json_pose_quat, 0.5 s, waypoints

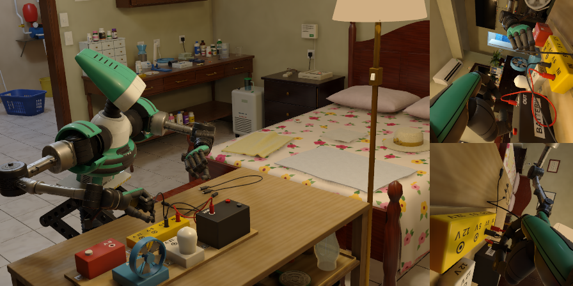R 499 -405 99, 80 25 -55, -30 96 0, 2, tips 18 33 107, 19 55 109, 7 45 63, -10 44 55, -22 42 50. L 581 -221 164, 56 -54 -63, 28 84 -47, 11, tips 18 -28 106, 17 -65 108, 7 -43 74, -10 -40 66, -21 -39 60. Camera 1271 -1707 815, -37 88 -31, 92 38 -5
{"right": {"position": [0.499, -0.405, 0.099], "rotation": [0.468, -0.132, 0.871, 0.071], "gripper": 0.002, "thumb": [0.018, 0.033, 0.107], "index": [0.019, 0.055, 0.109], "middle": [0.007, 0.045, 0.063], "ring": [-0.010, 0.044, 0.055], "little": [-0.022, 0.042, 0.050]}, "left": {"position": [0.581, -0.221, 0.164], "rotation": [0.330, 0.055, 0.900, -0.279], "gripper": 0.011, "thumb": [0.018, -0.028, 0.106], "index": [0.017, -0.065, 0.108], "middle": [0.007, -0.043, 0.074], "ring": [-0.010, -0.040, 0.066], "little": [-0.021, -0.039, 0.060]}}

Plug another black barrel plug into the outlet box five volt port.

{"right": {"position": [0.497, -0.399, 0.091], "rotation": [0.480, -0.121, 0.864, 0.090], "gripper": 0.000, "thumb": [0.019, 0.044, 0.102], "index": [0.021, 0.043, 0.102], "ring": [-0.010, 0.043, 0.055], "little": [-0.021, 0.041, 0.051]}, "left": {"position": [0.581, -0.221, 0.163], "rotation": [0.331, 0.054, 0.899, -0.281], "index": [0.017, -0.066, 0.108]}}
